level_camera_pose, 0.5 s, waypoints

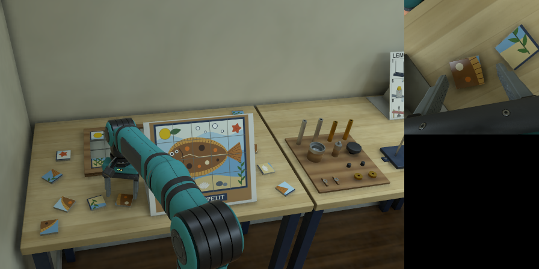R -193 978 932, -1 98 -19, -100 0 6, 77. Base. Camera 1010, 4 61 79, 100 -7 0
R452744483499598481400500506077 B500500500

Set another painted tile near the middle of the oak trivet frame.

R452748483499598481400500506077
